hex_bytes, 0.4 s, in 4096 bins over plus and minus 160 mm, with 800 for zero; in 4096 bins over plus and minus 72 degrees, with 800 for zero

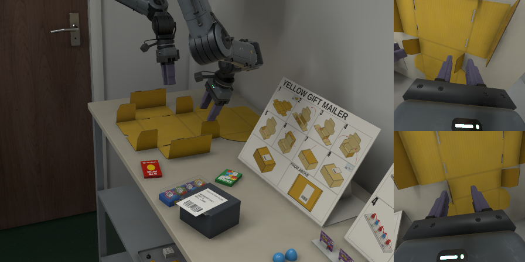R 68 760 1720, -32 93 20, -39 -32 86, 53. L -73 732 1920, 14 94 -31, -39 34 86, 34. Base. Camera 863, 2 44 90, 100 -4 0

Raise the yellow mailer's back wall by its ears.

7FF7457FB80D8658026E68A38BD77C800800800A36800800800
